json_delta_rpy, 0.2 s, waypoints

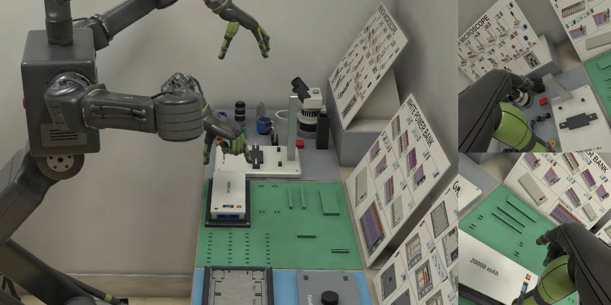R 408 -164 924, 7 -1 -100, 98 -19 7, 63, tips 15 -6 124, 15 100 126, 6 43 74, -10 41 66, -22 39 60. L 490 68 1117, 0 0 -100, -100 0 0, 96, tips 15 12 123, 21 -106 124, 4 -106 125, -13 -107 122, -28 -104 102. Base. Camera 112 -1842 1743, 16 89 -43, 98 -17 1

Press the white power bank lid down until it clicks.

{"done": true}
